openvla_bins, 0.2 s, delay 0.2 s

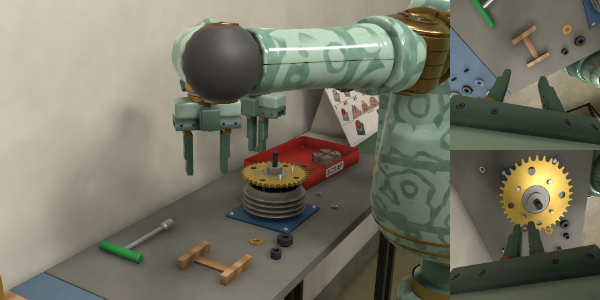R 70 -9 1274, 0 95 32, 85 17 -50, 12. L -32 29 1015, -1 95 31, 98 -5 18, 49. Base. Camera 1402, 0 -95 -32

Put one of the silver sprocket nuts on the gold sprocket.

128 134 130 128 128 128 20 128 128 128 128 128 128 114 128 128 128
